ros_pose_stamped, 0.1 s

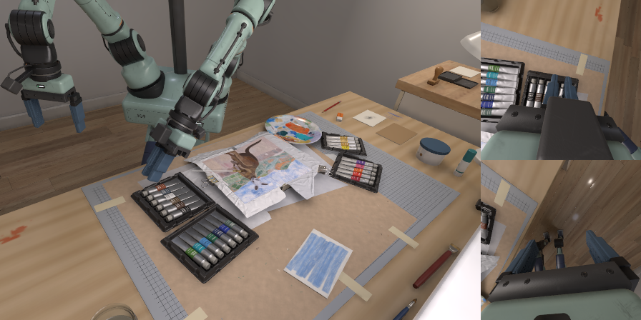R 394 -173 144, 0 0 -100, 0 -100 0, 94. L 487 83 99, 46 -41 -79, -66 -75 0, 14. Camera 1028 285 561, -81 -1 -59, -8 99 10
right_pose: {position: {x: 0.3935, y: -0.1735, z: 0.1438}, orientation: {x: 1.000, y: 0.000, z: 0.000, w: 0.000}}
right_gripper: {position: 0.0940}
left_pose: {position: {x: 0.4872, y: 0.0831, z: 0.0990}, orientation: {x: 0.885, y: -0.333, z: 0.305, w: 0.116}}
left_gripper: {position: 0.0139}

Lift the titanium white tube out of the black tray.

left_pose: {position: {x: 0.4872, y: 0.0830, z: 0.0930}, orientation: {x: 0.885, y: -0.332, z: 0.305, w: 0.116}}
